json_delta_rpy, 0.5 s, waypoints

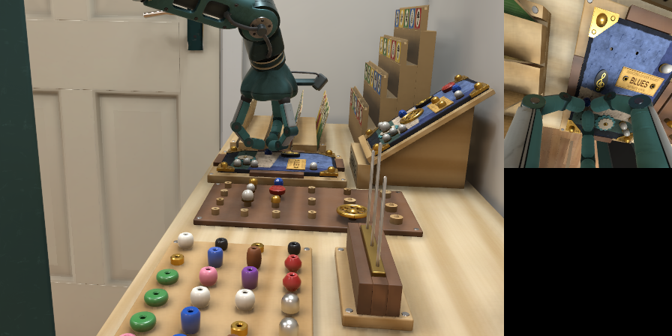R 324 47 20, 0 0 -100, -73 -69 0, 11, tips 0 -14 135, 12 7 135, -12 7 135. Base. Camera -110 -777 248, 42 86 -27, 90 -44 2

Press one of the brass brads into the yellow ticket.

{"arm": {"position": {"x": -73.2, "y": -105.0, "z": 19.8}, "rotation": {"roll": 0.3, "pitch": 0.3, "yaw": 15.2}, "grip": 0.12, "thumb": {"thumb_x": 0.0, "thumb_y": -2.6, "thumb_z": 1.2}, "index": {"index_x": 2.7, "index_y": 1.8, "index_z": 0.7}, "middle": {"middle_x": -2.8, "middle_y": 1.9, "middle_z": 0.9}}}
